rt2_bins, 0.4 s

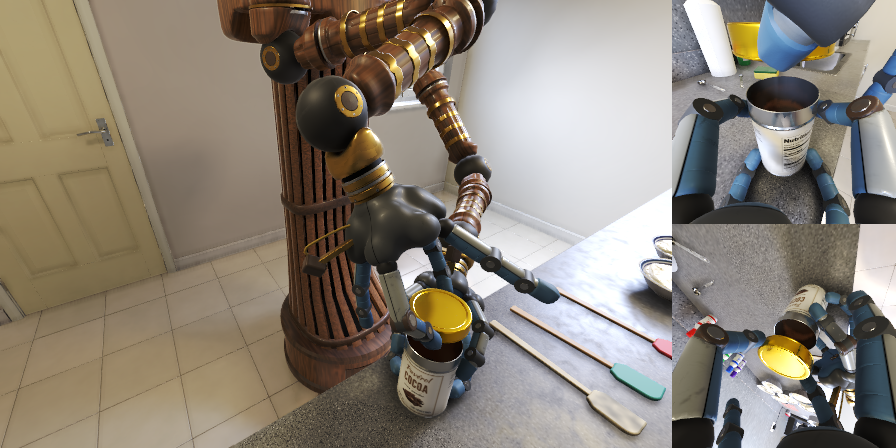R 748 -369 180, 47 27 -84, -50 87 0, 77, tips 0 -49 178, 118 0 177, 0 48 178, -125 0 173. L 747 -362 54, 48 -84 -27, -52 -51 68, 98, tips 0 61 179, 62 -3 179, 6 -56 178, -56 5 178. Camera 921 -648 481, -72 49 -49, 56 83 -1

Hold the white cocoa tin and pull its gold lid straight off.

0 128 128 134 128 128 128 174 128 128 128 128 128 128 128 128 128 128 128 128 128 128 128 128 128 128 146 128 128 128 128 128 128 128 128 128 128 128 128
